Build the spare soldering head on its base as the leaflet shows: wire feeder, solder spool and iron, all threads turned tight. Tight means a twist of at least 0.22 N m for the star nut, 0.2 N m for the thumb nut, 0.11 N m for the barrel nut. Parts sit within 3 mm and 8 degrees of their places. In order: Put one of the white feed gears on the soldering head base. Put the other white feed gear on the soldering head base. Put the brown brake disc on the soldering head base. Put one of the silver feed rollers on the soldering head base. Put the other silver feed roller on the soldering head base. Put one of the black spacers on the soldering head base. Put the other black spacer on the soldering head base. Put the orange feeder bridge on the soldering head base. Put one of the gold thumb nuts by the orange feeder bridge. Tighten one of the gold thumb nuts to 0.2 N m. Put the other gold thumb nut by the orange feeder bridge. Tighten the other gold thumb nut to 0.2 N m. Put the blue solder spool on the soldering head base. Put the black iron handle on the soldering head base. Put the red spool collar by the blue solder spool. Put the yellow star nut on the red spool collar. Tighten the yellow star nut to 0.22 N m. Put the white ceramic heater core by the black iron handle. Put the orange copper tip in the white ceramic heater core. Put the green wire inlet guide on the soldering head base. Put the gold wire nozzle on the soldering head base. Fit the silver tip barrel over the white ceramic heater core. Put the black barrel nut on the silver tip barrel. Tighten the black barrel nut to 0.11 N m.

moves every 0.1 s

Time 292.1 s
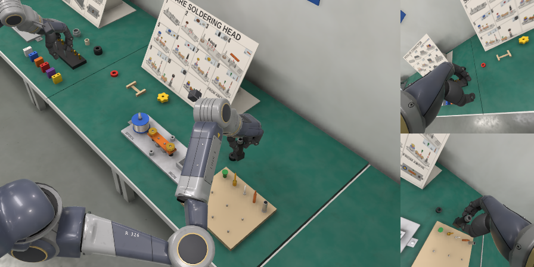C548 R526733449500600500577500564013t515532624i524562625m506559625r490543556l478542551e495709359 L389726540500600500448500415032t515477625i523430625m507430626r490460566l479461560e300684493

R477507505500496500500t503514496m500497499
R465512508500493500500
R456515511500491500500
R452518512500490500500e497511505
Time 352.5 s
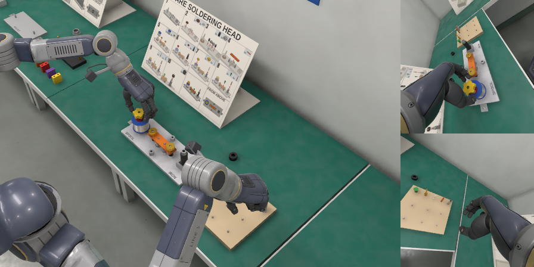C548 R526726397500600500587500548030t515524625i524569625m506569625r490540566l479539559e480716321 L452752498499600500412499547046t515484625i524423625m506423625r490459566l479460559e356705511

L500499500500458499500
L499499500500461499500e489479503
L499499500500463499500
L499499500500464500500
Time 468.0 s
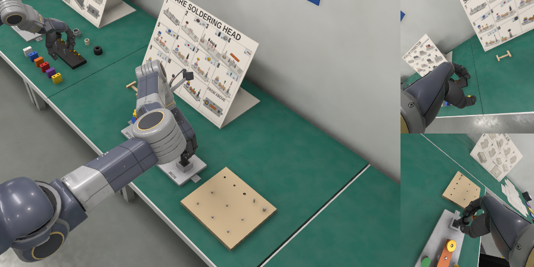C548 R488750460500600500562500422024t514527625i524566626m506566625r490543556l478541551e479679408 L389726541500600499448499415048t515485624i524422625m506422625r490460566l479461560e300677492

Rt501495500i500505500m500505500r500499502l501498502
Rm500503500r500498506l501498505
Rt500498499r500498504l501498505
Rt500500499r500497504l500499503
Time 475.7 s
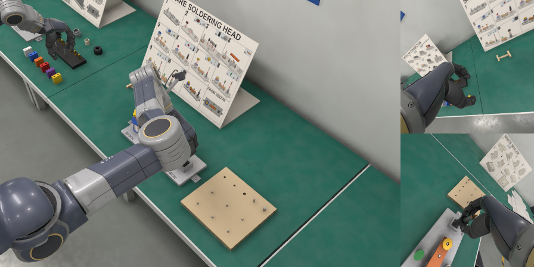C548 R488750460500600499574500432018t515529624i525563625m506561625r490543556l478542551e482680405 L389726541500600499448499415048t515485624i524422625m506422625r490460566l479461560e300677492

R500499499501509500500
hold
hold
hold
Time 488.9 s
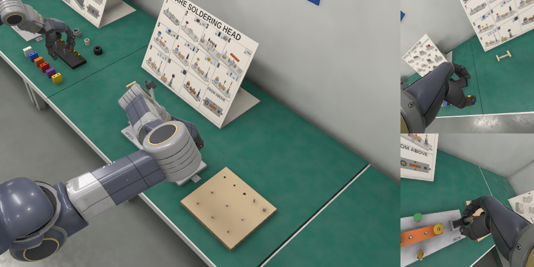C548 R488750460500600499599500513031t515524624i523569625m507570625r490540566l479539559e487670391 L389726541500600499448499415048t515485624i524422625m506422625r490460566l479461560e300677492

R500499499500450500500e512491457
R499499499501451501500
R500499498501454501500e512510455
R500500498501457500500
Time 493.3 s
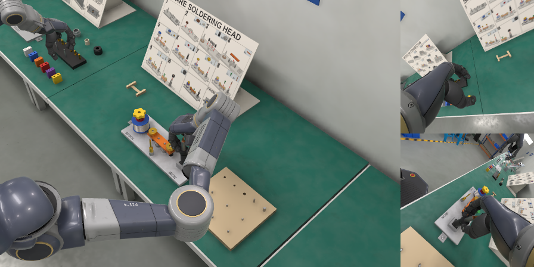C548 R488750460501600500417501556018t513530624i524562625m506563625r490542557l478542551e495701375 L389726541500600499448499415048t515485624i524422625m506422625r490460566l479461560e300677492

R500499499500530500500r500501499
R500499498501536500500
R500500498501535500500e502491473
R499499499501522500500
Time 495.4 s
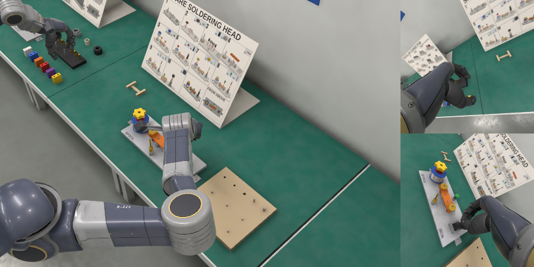C548 R487750461500600501511499599000t523546620i522556624m506558625r490543556l478542551e496682359 L389726541500600499448499415048t515485624i524422625m506422625r490460566l479461560e300678492

Rt495507497i499493498m499492496
Rt493496501i500501500m500500499r500498504l500500502
Rt492481503i501512501m500510500r500496506l501497505
Rt492476504i501513501m501513501r500498505l500498505
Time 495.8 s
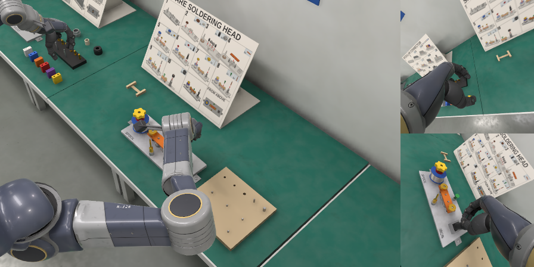C548 R487750461500600501511499599005t522542620i523562625m506562624r490540561l479540554e496682359 L389726541500600499448499415048t515485624i524422625m506422625r490460566l479461560e300678492

Rt491474504i501512501m500512501r500500503l500499503
Rt490477504m500506501r500500502l500500502
Ri500502500r500500502
Rt500500501r500500502l500500502
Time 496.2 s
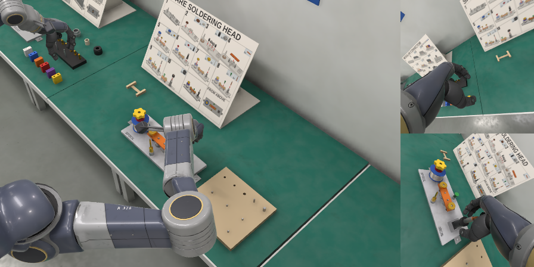C548 R488750461501600500512500599038t513517625i524570625m506571625r490540563l478539557e496682358 L390726540500600499447499415048t515485624i524422625m506422625r490460566l479461560e301678492

Rt502505500m500499500r500500502
Rr500500502l500500502
Rr500500502l501500501
hold
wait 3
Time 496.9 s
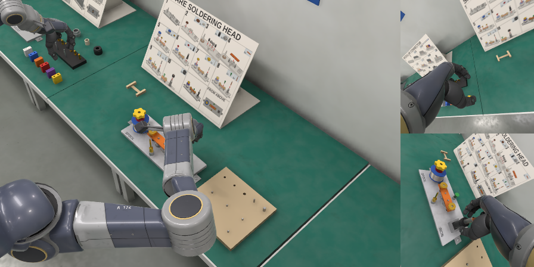C548 R488750461500600500512500599032t515523625i524570625m506570625r490540566l479539559e496682359 L389726541500600499448499415048t515485624i524422625m506422625r490460566l479461560e300678492

R499500499500501500500
hold
hold
hold
R501500497t500505500i500495500m500495500
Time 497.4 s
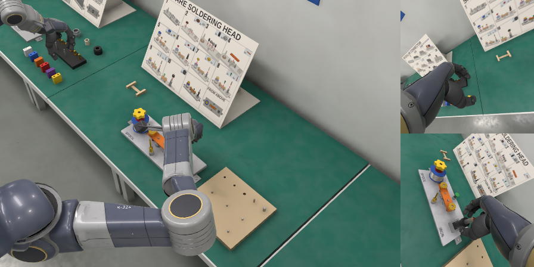C548 R487750461500600500512500599032t515523625i524570625m506570625r490540566l479539559e496682359 L389726541500600499448499415048t515485624i524422625m506422625r490460566l479461560e300678492

R502502495
Rt500505500i500495500m500495500
R500500498500499500500t500505500i500495500m500495500
Rt500505500i500495500m500495500
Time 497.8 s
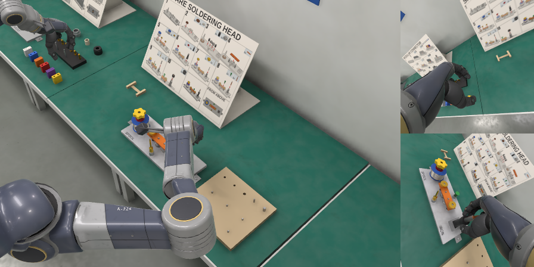C548 R488751460500600500511500599021t515528625i524564626m506564626r490540566l479539559e496683358 L389726541500600499448499415048t515485624i524422625m506422625r490460566l479461560e300678492

R500499499500501500500t500500499i500497500m500497500
Rt501510497i499495498m500496498r500500499
R500500499500500500500t502522493i498491497m500492496r500500497l500500497
Rt503530489i498487495m500488494
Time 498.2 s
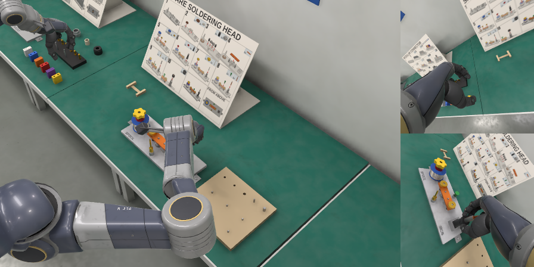C548 R488751460500600500512500599018t515530624i524563625m506563625r490540564l479540558e496683358 L389726541500600499448499415048t515485624i524422625m506422625r490460566l479461560e300678492

Rt503528489r500500497
Rt503528489i498485495m499486494r500500497l501501498
Rr500500497l501501498
Rr500500497l501501498
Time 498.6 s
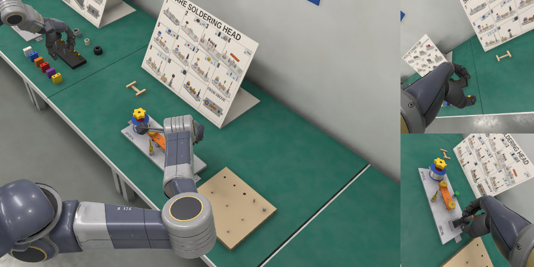C548 R488751460500600500512500599017t515531624i524563625m506562625r490540561l479540555e496683358 L389726541500600499448499415048t515485624i524422625m506422625r490460566l479461560e300678492

Rr500500497l500500498
hold
Rr500501497l500500498
hold
R499499499500504500500
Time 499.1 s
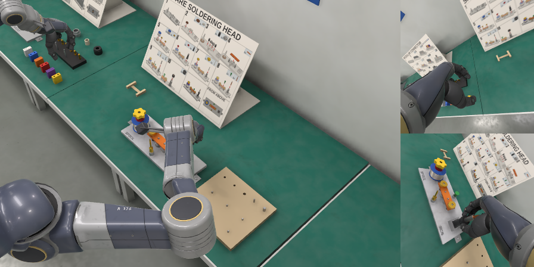C548 R488751460500600500513500599017t515531624i524563625m506562625r491541557l479541552e496683358 L389726541500600499448499415048t515485624i524422625m506422625r490460566l479461560e300678492

R499499499500509500500r499501499l500501499
R500499499500511500500e498488506
R500499499500511500500
Rr500502499
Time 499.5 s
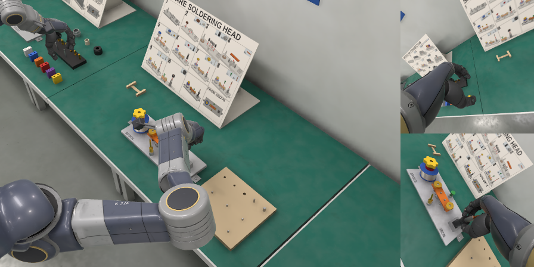C548 R488751460500600499528501596017t513531624i524562625m506563625r490542556l478542551e495679360 L389726541500600499448499415048t515485624i524422625m506422625r490460566l479461560e300678492

R500499499500502500500
hold
Rt507527489
R500499498500501500500
R500499498500505500500
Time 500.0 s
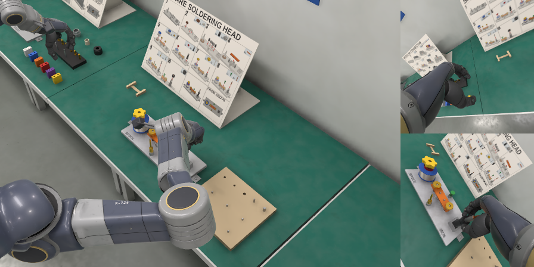C548 R488751460500600499529501596017t513531624i524562625m506563625r490543556l478542551e495678360 L389726541500600499448499415048t515485624i524422625m506422625r490460566l479461560e300678492

R500499499500509500500
R500499499500511500500
R500499498500511499500t509528489m500485493
R500499498500507499500
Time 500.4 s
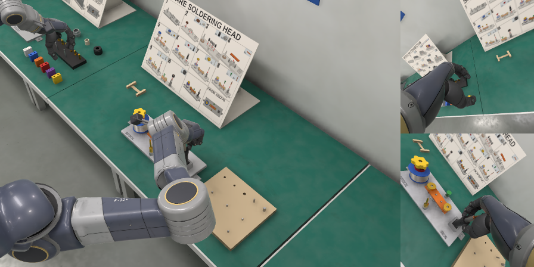C548 R488751460500600500543500590016t511531624i525561625m506563626r490543556l478542551e495677362 L389726541500600499448499415048t515485624i524422625m506422625r490460566l479461560e300678492

R500499499500503500500
Rt512528489
hold
Rt510521493i497490497m498488495
Rt503507498i499497499m499496498
Rt500499500i500501500m500501500
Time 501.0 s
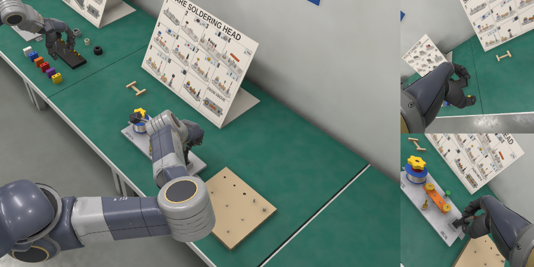C548 R488751460500600500545500590018t510530624i525562625m506564626r490543556l478542551e495677362 L389726541500600499448499415048t515485624i524422625m506422625r490460566l479461560e300678492

Rt500498500i500502500m501502500
Rt500497500i500503500m501503500
Rt501496500i500504500m500504500
Rt503493500i500508500m500506500r500498504l500499502
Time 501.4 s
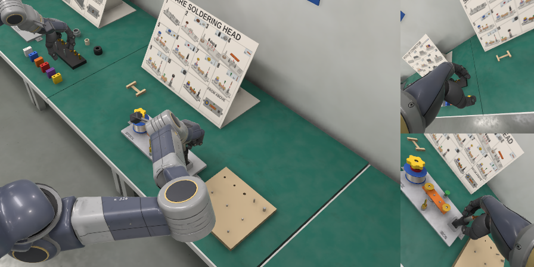C548 R488751460500600500545500589026t510526624i525566625m507568626r490543556l478542551e495677363 L389726541500600499448499415048t515485624i524422625m506422625r490460566l479461560e300678492

Rt504495501i499506500m499504500r500499503l500498505
Rt503498501r500498507l500499504
Rt502500500r500500504
Rr500500504l501499503
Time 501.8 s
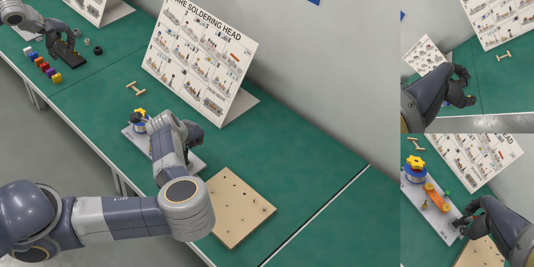C548 R488751460500600500545500589033t514523625i524571625m506571626r490541562l478540556e495677363 L389726541500600499448499415048t515485624i524422625m506422625r490460566l479461560e300678492

Rr500500502
Rt501500500r500500502l501499503
Rr500500502l500500502
Rr500500502
R500498498t500496500i500504500m500504499r500499501
R499487498t500492500i500509500m500508499r500499501
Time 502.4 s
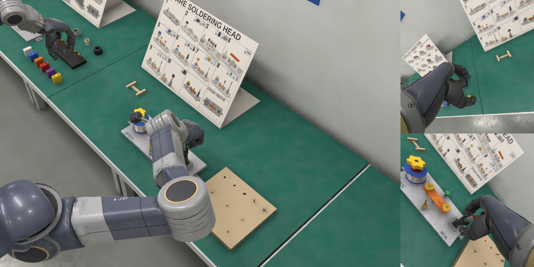C548 R488750460500600500545500589035t515522624i524571625m506572626r490541566l479539559e495677362 L389726541500600499448499415048t515485624i524422625m506422625r490460566l479461560e300678492

R499474499t500492500i500508500e500499495
R499465499m500505500e501502492
R500462496500499500500e501505492
R501466484500496500500e501512480
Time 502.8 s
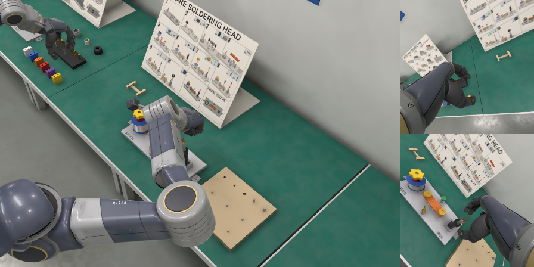C548 R488736459500600500544500590050t515515624i524579625m506579625r490540566l479539559e495676359 L389726541500600499448499415048t515485624i524422625m506422625r490460566l479461560e300678492

R502475469500493500500e501523466
R502488454500490500500e497529452
R502499446500488501500e489523445
R502503453500489500500
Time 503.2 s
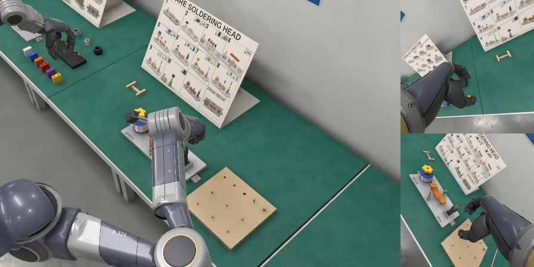C548 R489730441500600500531500595050t515514624i524579625m506579625r490540566l479539559e493687338 L389726540500600499448499415048t515485624i524422625m506422625r490460566l479461560e300678492

R501502467500492500500
R500501484
hold
R499501500
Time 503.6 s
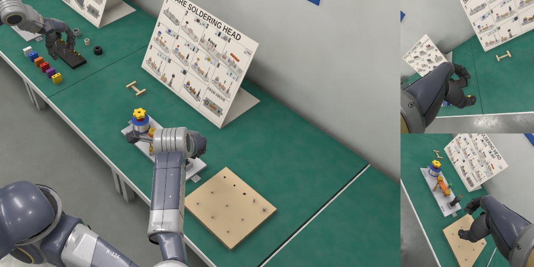C548 R490731433500600500525500597050t515514624i524579625m506579625r490540566l479539559e489690329 L389726541500600499448499415048t515485624i524422625m506422625r490460566l479461560e301678492

hold
hold
hold
hold
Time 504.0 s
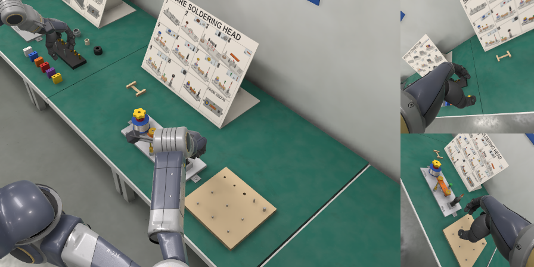C548 R489731433500600500525500597050t515514624i524579625m506579625r490540566l479539559e489690330 L389726540500600499448499415048t515485624i524422625m506422625r490460566l479461560e301678492

hold
R500499499
hold
hold
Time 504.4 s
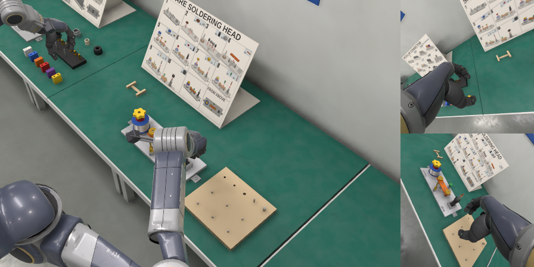C548 R490731433500600500525500597050t515514624i524579625m506579625r490540566l479539559e489690329 L389726541500600499448499415048t515485624i524422625m506422625r490460566l479461560e301678492

done
